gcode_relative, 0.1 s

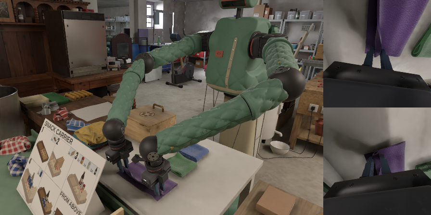R 930 73 28, -20 -3 -98, -97 -14 21, 20. L 893 281 27, -21 -3 -98, -97 -14 21, 20. Camera 1325 798 616, -60 -72 -35, -77 63 2

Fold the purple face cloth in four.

T2 G91 G1 X-0.6 Y-0.3 Z-0.3
